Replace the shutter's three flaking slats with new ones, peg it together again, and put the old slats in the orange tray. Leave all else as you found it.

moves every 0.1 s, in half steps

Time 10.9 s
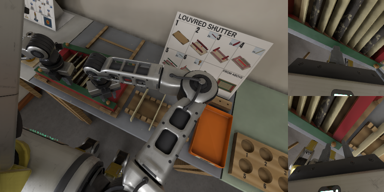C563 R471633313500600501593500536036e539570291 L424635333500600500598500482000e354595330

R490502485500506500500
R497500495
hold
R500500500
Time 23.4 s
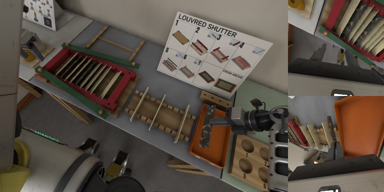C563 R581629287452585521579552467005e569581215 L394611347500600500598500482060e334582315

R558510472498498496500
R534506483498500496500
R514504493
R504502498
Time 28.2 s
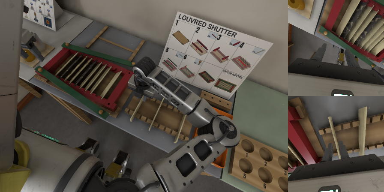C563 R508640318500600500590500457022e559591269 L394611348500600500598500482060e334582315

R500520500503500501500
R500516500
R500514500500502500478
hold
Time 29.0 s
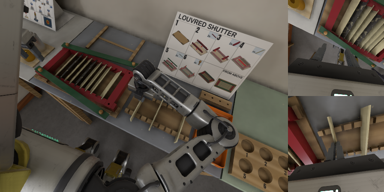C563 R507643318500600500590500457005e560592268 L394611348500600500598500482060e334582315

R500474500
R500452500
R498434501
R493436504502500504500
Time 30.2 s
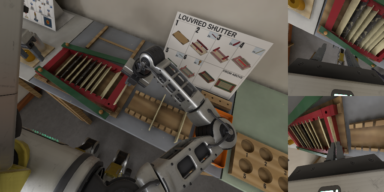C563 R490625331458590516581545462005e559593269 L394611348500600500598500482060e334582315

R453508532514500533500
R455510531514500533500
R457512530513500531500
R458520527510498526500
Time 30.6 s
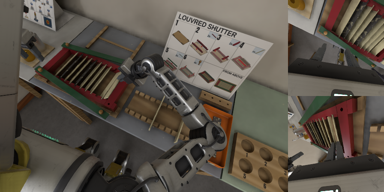C563 R480628337438575524568566468005e557601268 L394611347500600500598500482060e334582315

R459526525506498517500
R467524518503500510500
R478520511
R491512504
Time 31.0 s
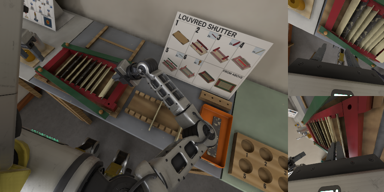C563 R474633341433570525563571469005e553607270 L394611348500600500598500482060e334582315

hold
R500500500
hold
R498500501
R495506503
R489510505502500499500
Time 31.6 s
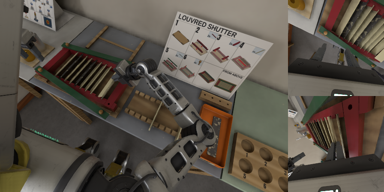C563 R473634341434571525564571470005e553607271 L394611348500600500598500482060e334582315

R488512503
R491510504
R495510507
R495508507
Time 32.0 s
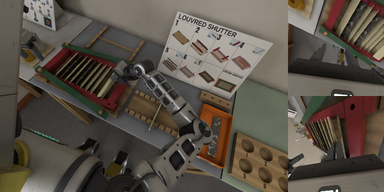C563 R471636343434571526564571470005e551608272 L394611348500600500598500482060e334582315

R494508505
R491510504502502499500
R487514504504504498500
R485516505504504498500
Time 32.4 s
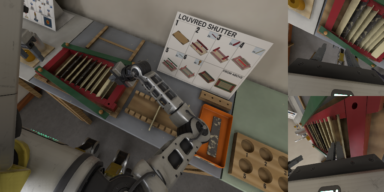C563 R469639344435571528564571470005e550610273 L394611347500600500598500482060e334582315

R483516506504504498500
R481518507504504498500
R483516506e491500509
R487514506
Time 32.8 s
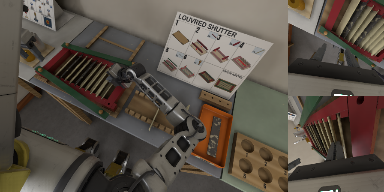C563 R465643345436571530564571470005e548611274 L394611348500600500598500482060e334582315

R491510504
R493506504
hold
hold
R500500500500500500514
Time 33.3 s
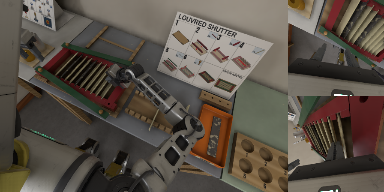C563 R464644346436571530564571470005e547611275 L394611347500600500598500482060e334582315

R500500500500500500508
hold
hold
R502498499
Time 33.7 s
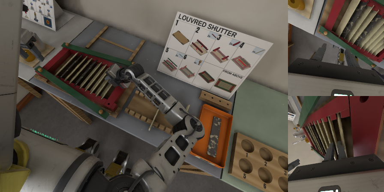C563 R464644346436571530564571470013e547611275 L394611348500600500598500482060e334582315

R507492496
R516482492
R531466485
R538456482
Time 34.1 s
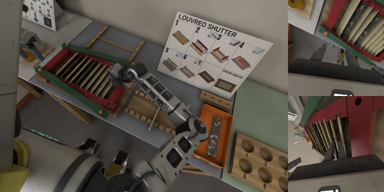C563 R468639344436571531564571470013e550609273 L394611348500600500598500482060e334582315

R525460488
R502468499
R471480514
R444492527
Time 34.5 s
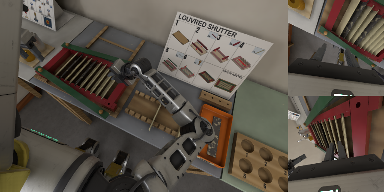C563 R468632344436571531564571470013e551606274 L394611347500600500598500482060e334582315

R420500537
R409502542
R406500546
R405498546
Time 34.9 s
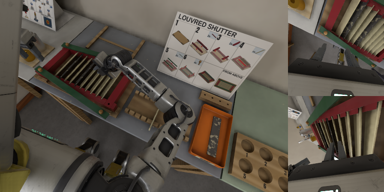C563 R449632353436571530564570470013e536606288 L394611348500600500598500482060e334582315

R404500545
R406502544
R415508541
R428514535
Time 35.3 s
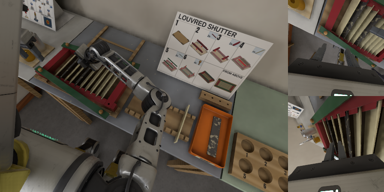C563 R429633362436571530564570470013e517604298 L394611348500600500598500482060e334582315

R451518526503502501500
R472516516
R490510507
R498504501
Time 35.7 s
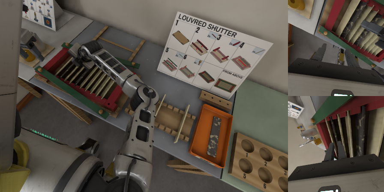C563 R422636366436571531564571470013e509605300 L394611348500600500598500482060e334582315

hold
hold
R495506504
R489514505
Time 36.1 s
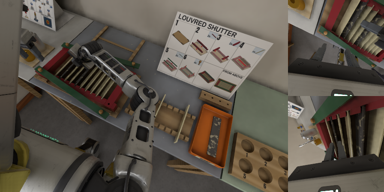C563 R421637366436571531564571470013e508605300 L394611347500600500598500482060e334582315

R481522507
R477526511498500501500
R478522511
R486516509
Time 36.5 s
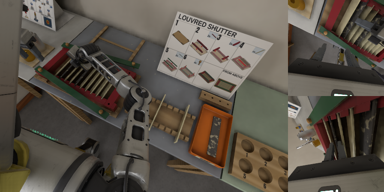C563 R417642368436571530564571469013e502606300 L394611348500600500598500482060e334582315

R492512506
R493510504
R495506503
hold
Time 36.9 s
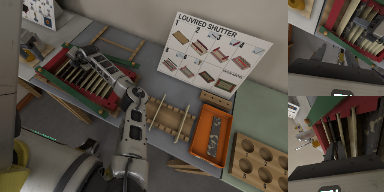C563 R415644369436571530564571469013e499607300 L394611348500600500598500482060e334582315

hold
R500500500500500500487
hold
hold
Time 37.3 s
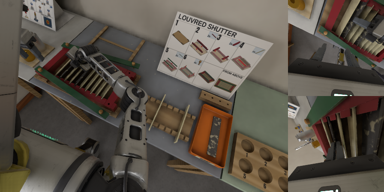C563 R415644369436571530564571469005e499607300 L394611348500600500598500482060e334582315

hold
R502498499
R507490496
R516480492
R529468486
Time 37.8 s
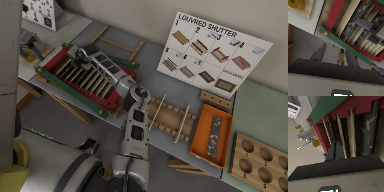C563 R417641368436571531564571470005e502606300 L394611348500600500598500482060e334582315

R541456480
R558446474
R573444467499500498500
R586458458498498496500
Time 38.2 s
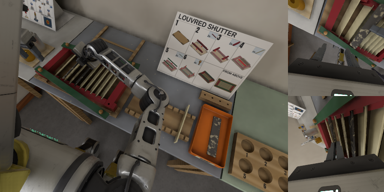C563 R431629362437571531564570470005e517603298 L394611348500600500598500482060e334582315

R595476454496498497500
R599486452496500497500
R599490452496500495500
R599492452496498495500
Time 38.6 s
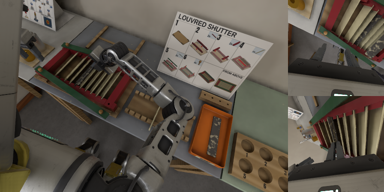C563 R453626351439573530566568468005e537602289 L394611348500600500598500482060e334582315

R599492452497498495500
R600492454497500495500
R600492454496500495500
R601492451496498495500
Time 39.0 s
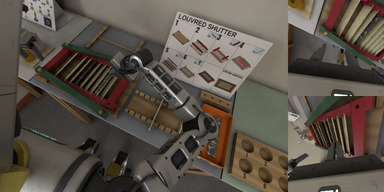C563 R475624340441576528568565467005e552601275 L394611348500600500598500482060e334582315

R601494451497498495500
R599496452
R600496454496500497500
R602498453496500495500
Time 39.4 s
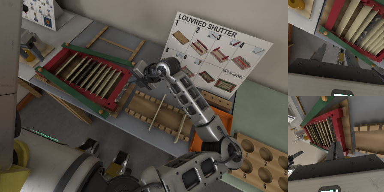C563 R497623330444578527570562466005e563598257 L394611348500600500598500482060e334582315

R601500451497498495500
R599502452497498495500
R600504454497500495500
R600506454
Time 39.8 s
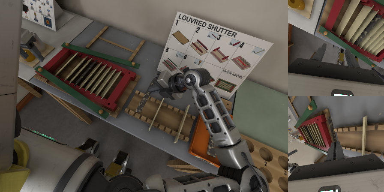C563 R520623319447581526573559466005e569593239 L394611348500600500598500482060e334582315

R599508452496500497500
R599508452496500495500
R600510454497500495500
R600512454497500495500
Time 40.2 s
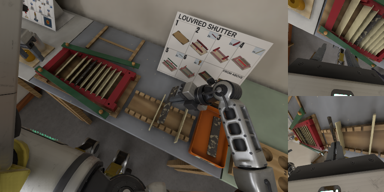C563 R542625308449583524574557465005e570588225 L394611348500600500598500482060e334582315

R599512452497500495500
R597512453497500495500
R597512453497500495500
R599512452497500495500
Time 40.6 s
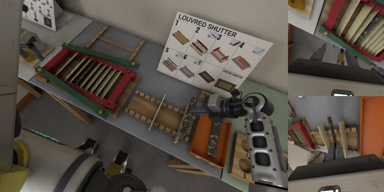C563 R564628298452585523576553464005e570584216 L394611348500600500598500482060e334582315

R598512455
R591512458498500496500
R579510461497500495500
R558508472
